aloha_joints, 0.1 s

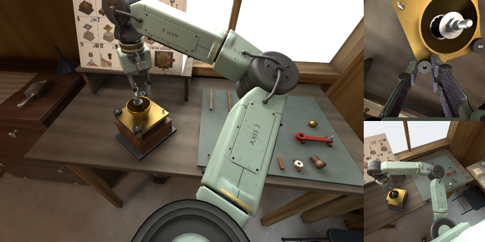R joints 27 106 -72 100 -70 105 -136, 653 202 144, -1 0 -100, -55 83 1, 24. Torso joints 620. Base. Camera 234 10 488, 66 9 -75, 13 -99 0
[0.479, 1.846, -1.251, 1.739, -1.228, 1.825, -2.376, 0.20, 0.620, 0.000, 0.000, 0.000]

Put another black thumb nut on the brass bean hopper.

[0.482, 1.841, -1.259, 1.748, -1.233, 1.816, -2.356, 0.01, 0.620, 0.000, 0.000, 0.000]
